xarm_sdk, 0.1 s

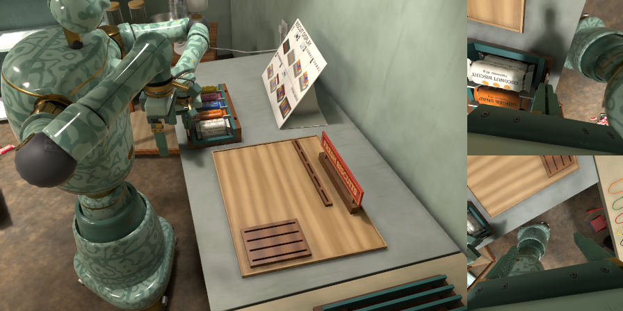R 370 -244 314, 0 0 -100, 0 -100 0, 110. L 344 101 89, -4 17 -99, -97 -23 0, 3. Base. Camera 569 -914 838, -5 75 -66, 100 3 -3
right.set_servo_cartesian([370.4, -243.9, 313.7, 180.0, 0.1, 0.0])
right.set_gripper_position(850)
left.set_servo_cartesian([344.4, 100.8, 88.5, 179.8, 9.9, -76.6])
left.set_gripper_position(22)
base.move(0.0, 0.0, 0.0)

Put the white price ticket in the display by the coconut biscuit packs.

right.set_servo_cartesian([370.4, -244.1, 313.7, 180.0, 0.1, 0.0])
left.set_servo_cartesian([344.7, 101.2, 79.8, 179.9, 9.8, -76.6])
left.set_gripper_position(0)
base.move(-0.1, 0.1, 0.0)
